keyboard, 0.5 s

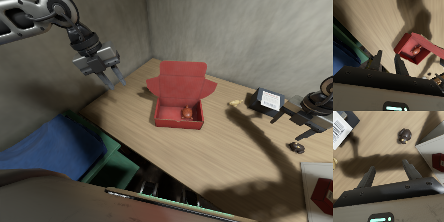R 452 370 207, 14 99 -1, 48 -8 -87, 75. L -178 254 324, 22 97 4, 94 -23 26, 35. Base. Head 10 52. Camera 476, 0 79 62, 100 0 0

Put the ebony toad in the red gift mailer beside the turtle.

R> d88 f4 s32 k4 e9 j5 L> a9 w2
